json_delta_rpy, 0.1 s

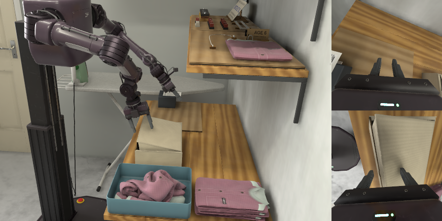R 396 15 115, 30 4 -95, 94 14 30, 77. L 503 417 125, 65 3 -76, 27 -94 20, 30. Base. Camera 775 -1262 798, -19 89 -41, 98 22 2

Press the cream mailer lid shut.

{"right": {"position": {"x": -1.2, "y": 0.1, "z": -6.1}, "rotation": {"roll": -0.4, "pitch": 1.0, "yaw": 0.0}, "grip": 0.69}, "left": {"position": {"x": -2.2, "y": 8.3, "z": -0.4}, "rotation": {"roll": 6.6, "pitch": 3.4, "yaw": 0.6}}}
